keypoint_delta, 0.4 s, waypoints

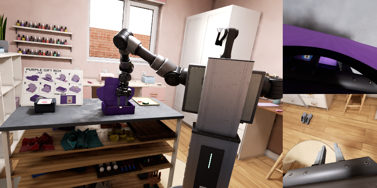R 813 488 1270, 36 82 44, 78 -1 -62, 26. L -110 380 1235, -3 100 6, 92 0 40, 51. Base. Camera 1238, 2 23 97, 100 -9 0

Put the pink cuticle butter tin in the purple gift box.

R501500499499501501499501501 L559455515506501494493500502 B500500500
